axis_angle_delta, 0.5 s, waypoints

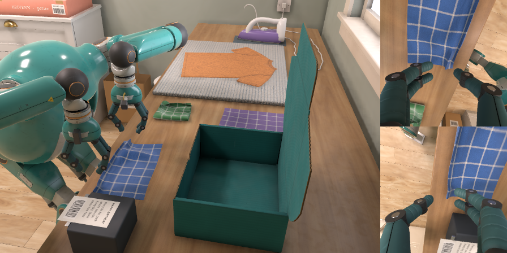R 427 -275 839, 0 0 -100, 89 45 0, 37, tips 0 -27 145, 12 27 146, -12 27 146. L 412 -65 837, -1 0 -100, -89 -45 1, 36, tips 0 27 145, 12 -27 147, -12 -27 146. Base. Camera 953 -783 1382, -36 77 -53, 91 42 0

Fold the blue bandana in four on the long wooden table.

right position: -1.6 2.3 0.0; rotation: -0.01 -0.07 1.00 32.6; gripper: 3.7; thumb: 0.0 -0.1 0.0; index: 0.0 0.0 0.0; middle: 0.0 -0.1 0.0
left position: 6.3 0.3 0.0; rotation: 0.03 0.07 1.00 32.4; gripper: 3.7; thumb: 0.0 0.1 0.0; index: 0.0 0.1 0.0; middle: 0.0 0.1 0.0
